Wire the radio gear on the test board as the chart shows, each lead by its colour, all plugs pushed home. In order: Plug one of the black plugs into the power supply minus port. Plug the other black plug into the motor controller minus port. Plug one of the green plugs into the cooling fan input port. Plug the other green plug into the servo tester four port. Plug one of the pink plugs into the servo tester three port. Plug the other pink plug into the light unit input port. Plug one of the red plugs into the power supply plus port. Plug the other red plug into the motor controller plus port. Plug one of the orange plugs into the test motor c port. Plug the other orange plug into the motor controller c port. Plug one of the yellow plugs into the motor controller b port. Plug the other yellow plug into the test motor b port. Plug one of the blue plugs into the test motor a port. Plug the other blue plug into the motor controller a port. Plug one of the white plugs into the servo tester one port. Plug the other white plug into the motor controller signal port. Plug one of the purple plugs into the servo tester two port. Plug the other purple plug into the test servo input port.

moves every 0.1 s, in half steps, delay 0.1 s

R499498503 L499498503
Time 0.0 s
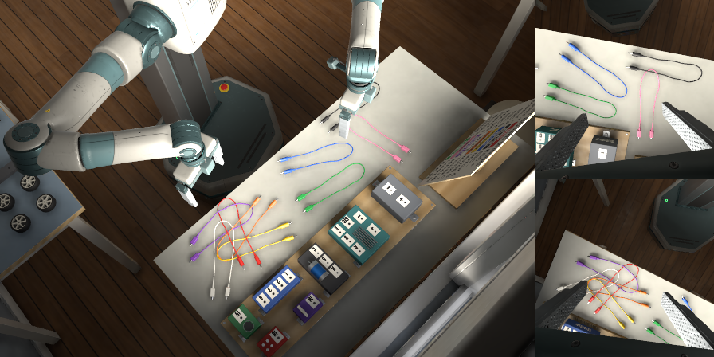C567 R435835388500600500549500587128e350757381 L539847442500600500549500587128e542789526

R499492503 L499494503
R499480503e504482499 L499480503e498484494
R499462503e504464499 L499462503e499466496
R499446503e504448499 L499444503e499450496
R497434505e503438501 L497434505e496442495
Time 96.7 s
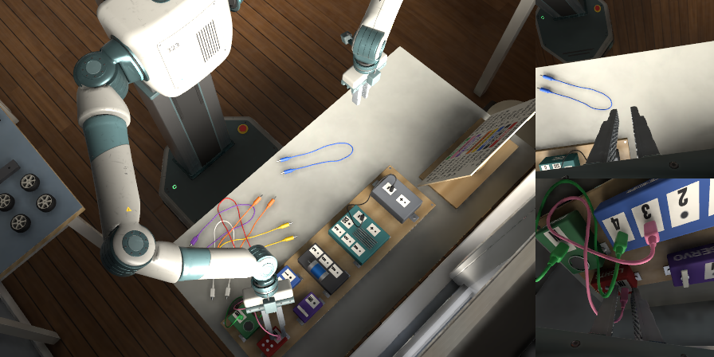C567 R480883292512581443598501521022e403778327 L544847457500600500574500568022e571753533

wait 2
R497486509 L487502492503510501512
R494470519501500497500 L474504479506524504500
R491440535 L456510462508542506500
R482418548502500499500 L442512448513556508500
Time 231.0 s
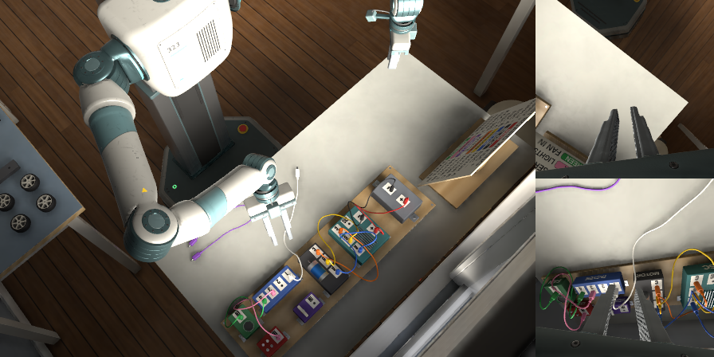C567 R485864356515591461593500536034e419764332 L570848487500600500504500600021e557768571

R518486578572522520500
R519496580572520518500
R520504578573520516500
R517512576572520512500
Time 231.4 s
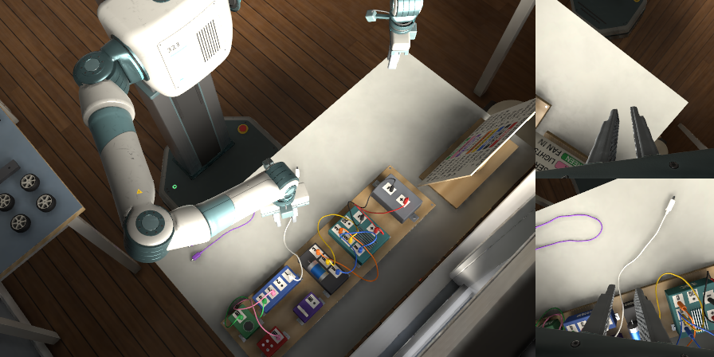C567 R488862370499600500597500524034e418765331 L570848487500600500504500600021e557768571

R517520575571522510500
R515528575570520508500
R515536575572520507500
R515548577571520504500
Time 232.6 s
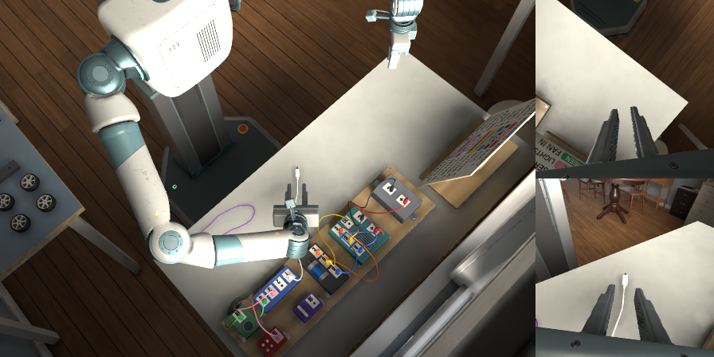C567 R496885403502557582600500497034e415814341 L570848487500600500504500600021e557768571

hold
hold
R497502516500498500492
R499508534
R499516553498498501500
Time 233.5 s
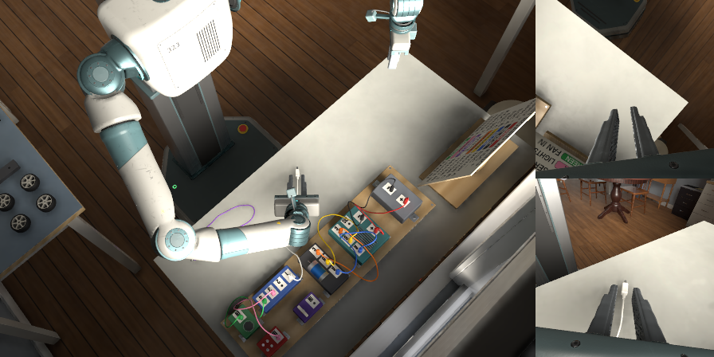C567 R496889414501557582600500498026e418818344 L570848487500600500504500600021e557768571

R498524524
R496516512
hold
hold
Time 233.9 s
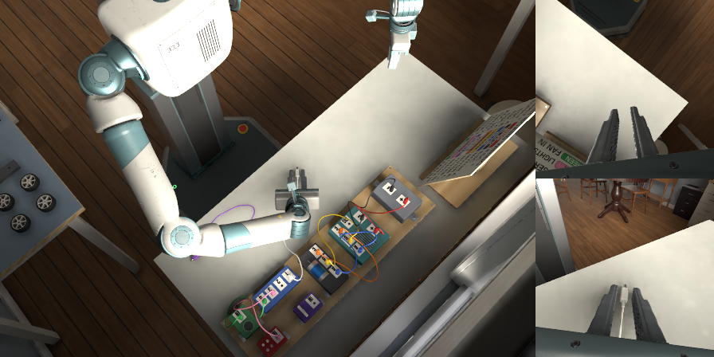C567 R496894419501558582600500499026e419821346 L570848487500600500504500600021e557768571

R498498501
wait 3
R498498501500500500474
hold
hold
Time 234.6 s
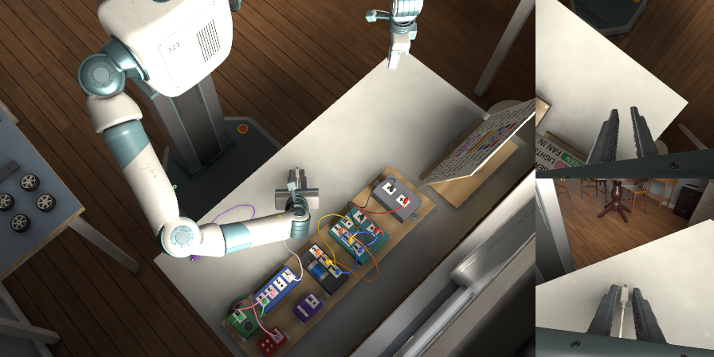C567 R496894419501558582600500499014e419821347 L570848487500600500504500600021e557768571

hold
R497496499
R499478498496498499500
R501456496490494501500
R508426487478490499500e535420473
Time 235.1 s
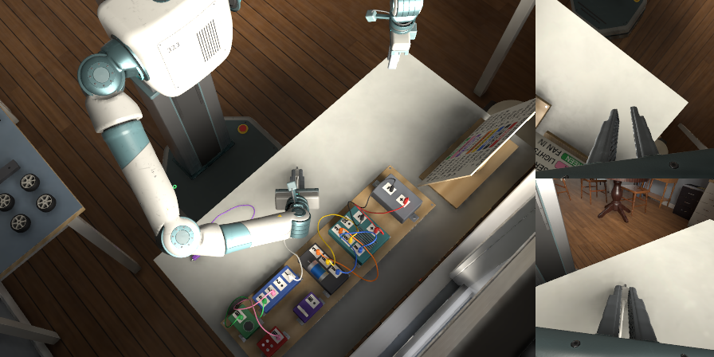C567 R496894419501558581600500499012e419820346 L570848487500600500504500600021e557768571

R517408475466484499500
R529406461454478496500
R538418449446474495500
R547438438441470493500
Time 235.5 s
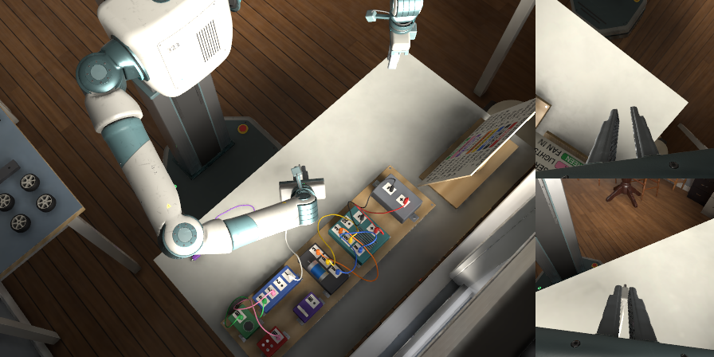C567 R499880416495571570600499507012e426804341 L570848487500600500504500600021e557768571

R552452430439470489500
R554462427439470487500
R554466427437470483500
R554470429439470481500e561402538
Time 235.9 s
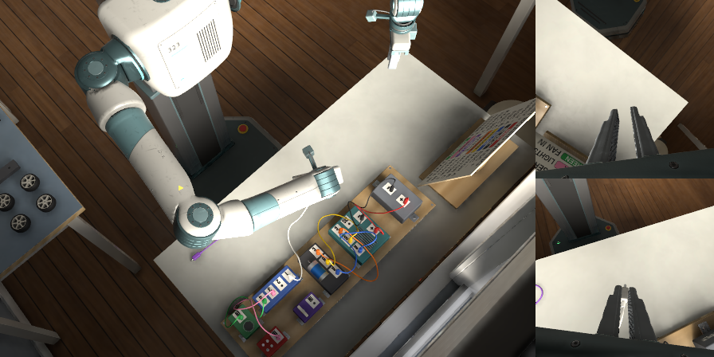C567 R508871404490591540597500525012e440783344 L570848487500600500504500600021e557768571

R552472430439470476500
R553472432440470474500
R554472433440470472500
R554476433441470469500
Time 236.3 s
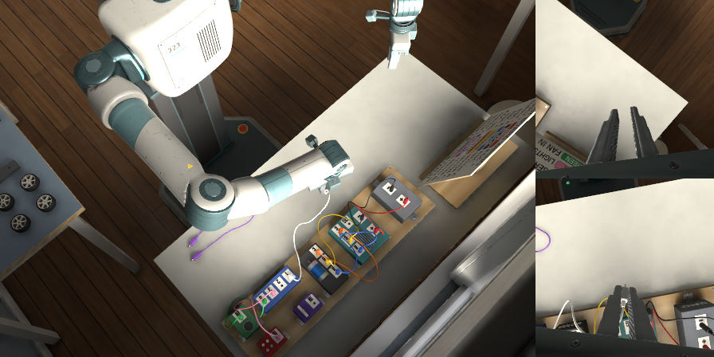C567 R517867392498600504591500542012e449768350 L570848487500600500504500600021e557769571

R552480436444470466500
R550496437445470464500
R549514439450470464500
R540542451459474467500
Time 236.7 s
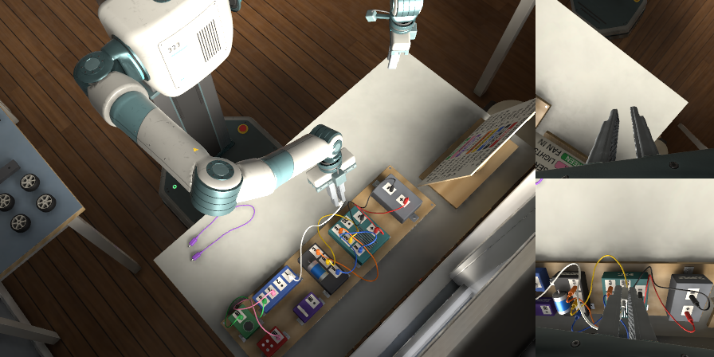C567 R527864381519594472582500557012e454759355 L570848487500600500504500600021e557769571

R530564464470480474500
R516568478482488483500
R507556489
R499534496
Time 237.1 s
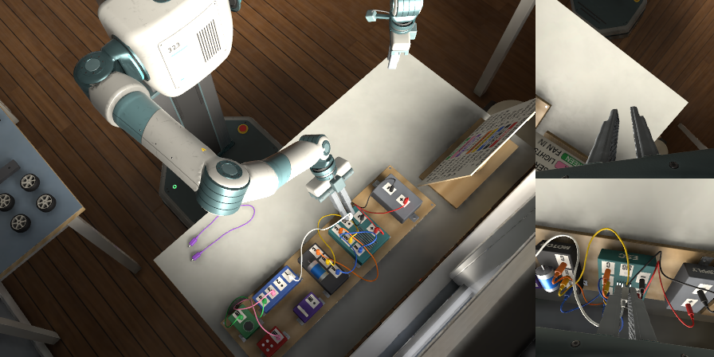C567 R533873374538583458574500567012e456766357 L570848487500600500504500600021e557769571

hold
hold
hold
hold
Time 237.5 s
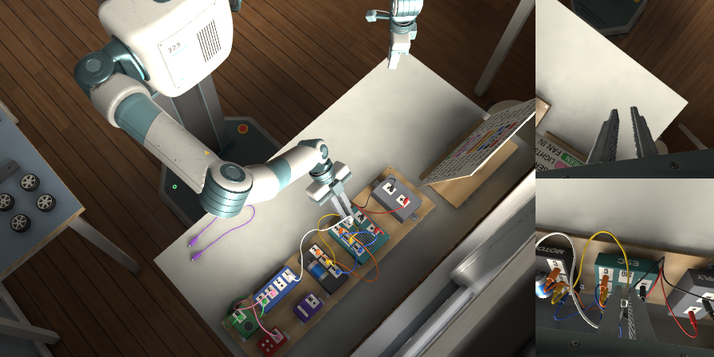C567 R533877373539581457573500568012e457770357 L570848487500600500504500600021e557769571

R492500496
R489502493
R487506492
R489508493
R492510496
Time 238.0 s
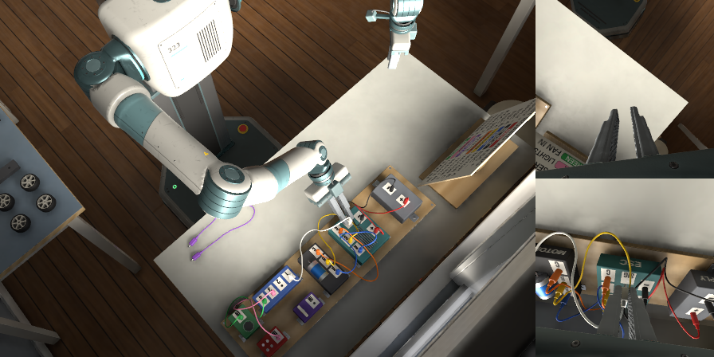C567 R532878372539582457573500568012e456770356 L570848487500600500504500600021e557769571

R496508499
R501504502
R504500507
R508498510
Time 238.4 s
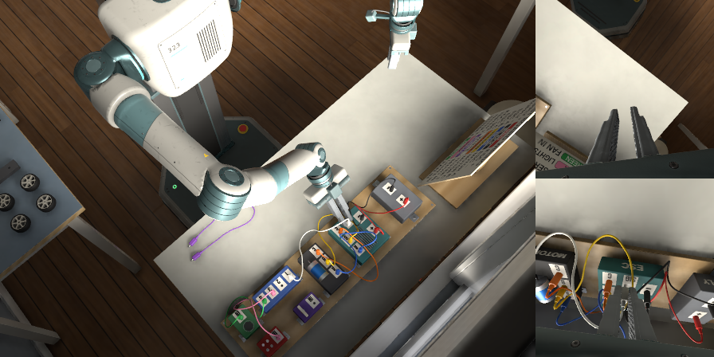C567 R532880372539582457573500568012e456772356 L570848487500600500504500600021e557769571

R508498512
R508498510
R505498509
R501498504
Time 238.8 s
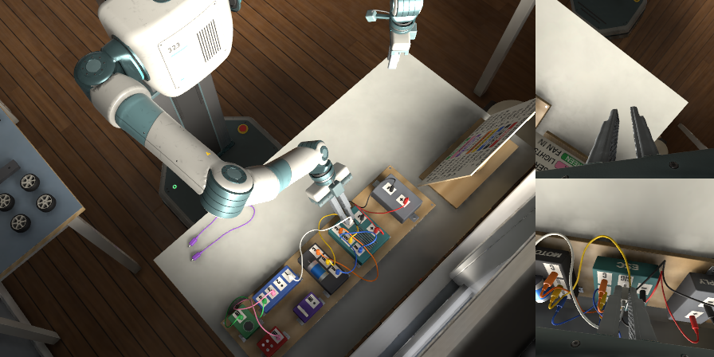C567 R534880374539582457573500568012e457772358 L570848487500600500504500600021e557769571

R495498497
R492498494
R489496493
hold
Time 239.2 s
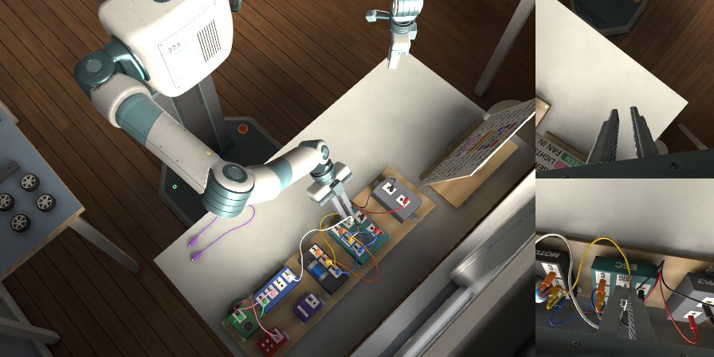C567 R534880374539582457574500568012e457772358 L570848487500600500504500600021e557769571

hold
hold
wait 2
R497500499
R497502499
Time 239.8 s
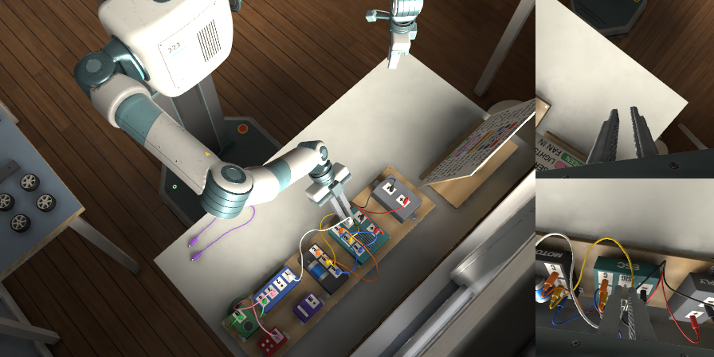C567 R533880373539582457574500568012e457772357 L570848487500600500504500600021e557769571

R498508501
R498510501
R497514499
R497516499
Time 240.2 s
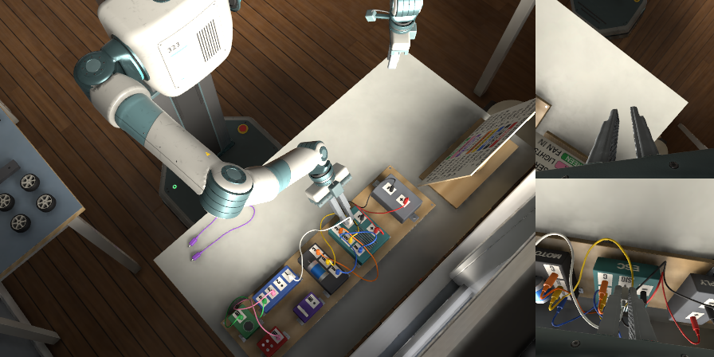C567 R533880373539581457574500568012e457773357 L570847487500600500504500600021e557769571

R497520499500500500500
R497522499
R497526499
R497528499
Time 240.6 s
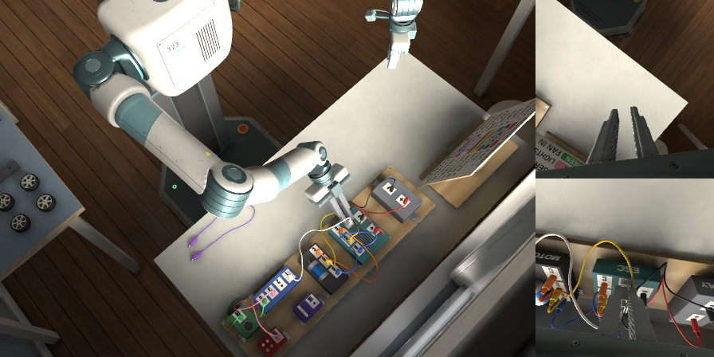C567 R533882373540581456574501568012e457774358 L570847487500600500504500600021e557769570

R497500499500500500500
R497500499503500501500
hold
hold
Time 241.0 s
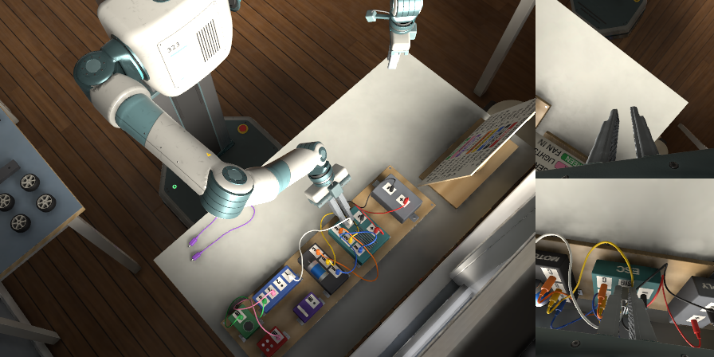C567 R533882373540581457574500568012e457775358 L570848487500600500504500600021e557769570

hold
hold
hold
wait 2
R498500501500500500510
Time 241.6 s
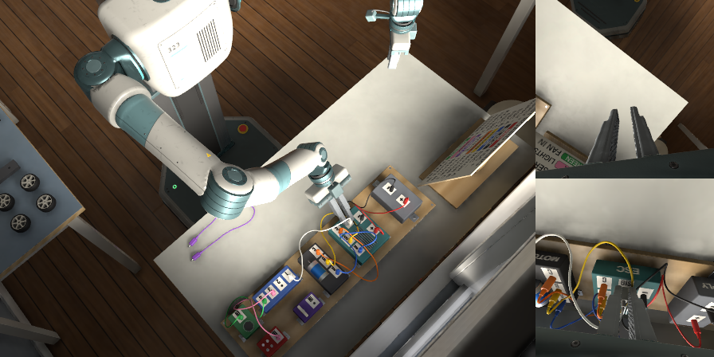C567 R533882373539581457574500568012e457774358 L570847487500600500504500600021e557769571

hold
hold
hold
hold
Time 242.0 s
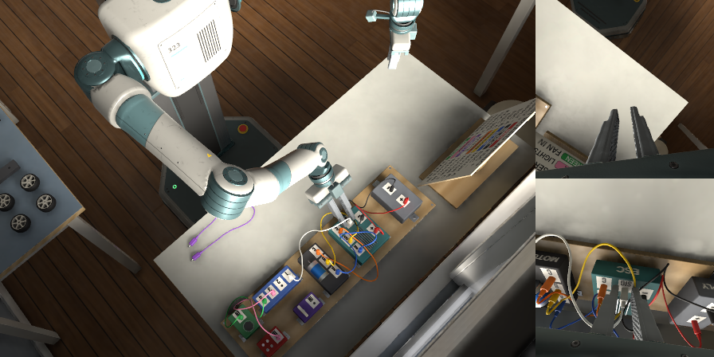C567 R533882373539581457574500568022e457775358 L570848487500600500504500600021e557769571

hold
R491484505
R486466513
R473438526
R459418535503498501512
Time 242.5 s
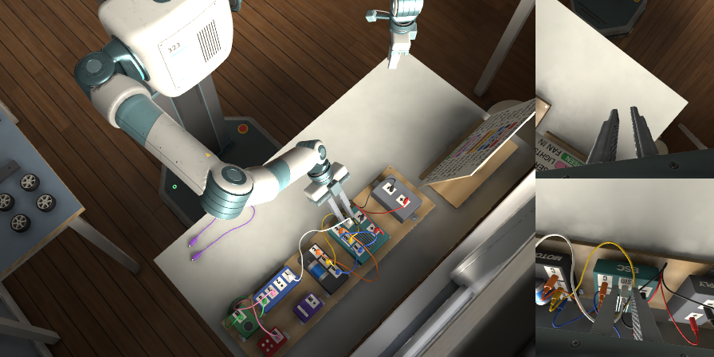C567 R532879374539581457574500568022e457773357 L570848487500600500504500600021e557769571

R436414530510486511500
R411424517520474523500
R395444502525462532500
R388460493530456538500
